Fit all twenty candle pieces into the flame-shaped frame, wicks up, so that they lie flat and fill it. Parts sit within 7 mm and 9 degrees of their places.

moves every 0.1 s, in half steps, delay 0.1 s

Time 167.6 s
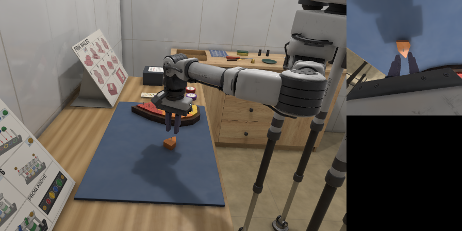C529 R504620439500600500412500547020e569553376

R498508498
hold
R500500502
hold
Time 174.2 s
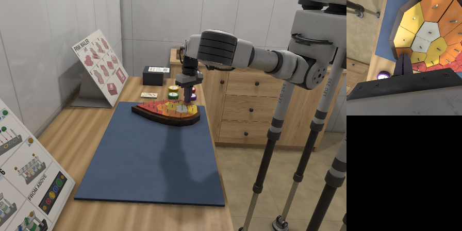C529 R520622508500600500421500439001e530543421

hold
hold
hold
R500492500
R500478500
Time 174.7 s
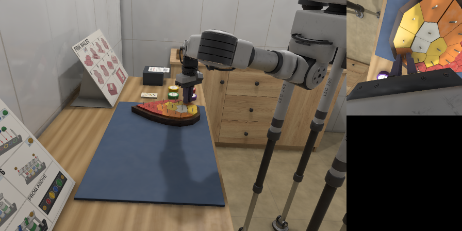C529 R520622508500600500421500439013e530543421

R500460502500500500540
R502442502500500500540
R514430505500500500540
R530422511500500500540e510470502
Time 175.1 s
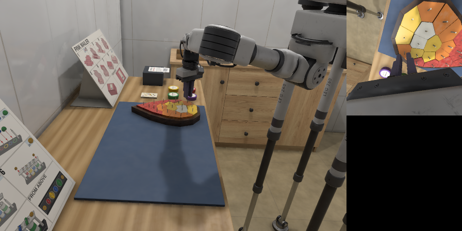C529 R521614509500600500420500439013e532539420

R545424518500500500540e498496506
R551436522500500500533e495498514
R547456520e497490518
R535476515
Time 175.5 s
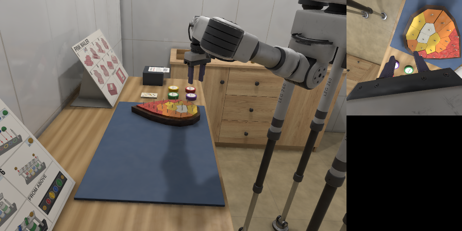C529 R529599512499600500420500439053e532535422

R518488507
R506496502
hold
hold
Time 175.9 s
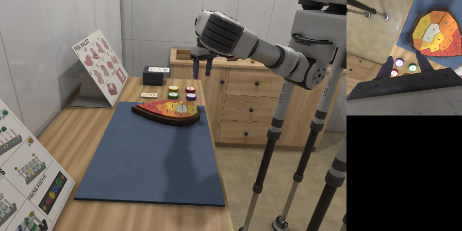C529 R534595514499600500420500439060e532533423

hold
hold
hold
hold
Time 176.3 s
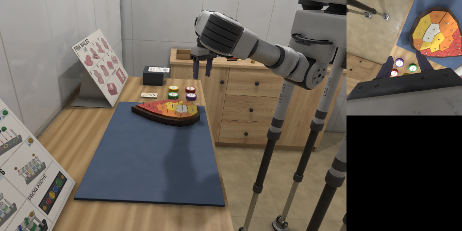C529 R534595514500600500420500439060e532533423

hold
hold
hold
hold
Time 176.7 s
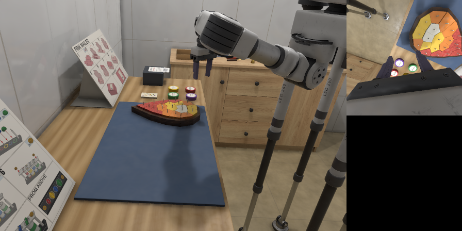C529 R534595514500600500420500439060e532533423

done
